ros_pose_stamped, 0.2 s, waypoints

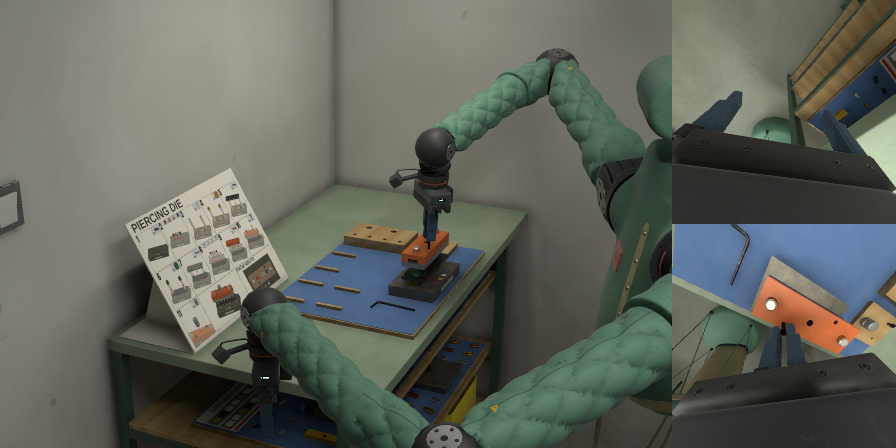R 477 -413 154, 3 -5 -100, 29 -96 5, 9. L 814 91 -3, 0 0 -100, 0 -100 0, 110. Base. Camera 682 1642 960, 0 -94 -35, -100 0 0
right_pose: {position: {x: 0.4770, y: -0.4135, z: 0.1541}, orientation: {x: 0.989, y: 0.147, z: 0.010, w: 0.025}}
right_gripper: {position: 0.0089}
left_pose: {position: {x: 0.8140, y: 0.0913, z: -0.0029}, orientation: {x: -1.000, y: 0.000, z: 0.001, w: 0.001}}
left_gripper: {position: 0.1100}
base: {forward: 0.0000, left: 0.0000, turn_left: 0.000}

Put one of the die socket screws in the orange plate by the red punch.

right_pose: {position: {x: 0.4767, y: -0.4139, z: 0.1493}, orientation: {x: 0.989, y: 0.147, z: 0.009, w: 0.026}}
right_gripper: {position: 0.0000}
left_pose: {position: {x: 0.8140, y: 0.0911, z: -0.0028}, orientation: {x: -1.000, y: 0.000, z: 0.001, w: 0.001}}
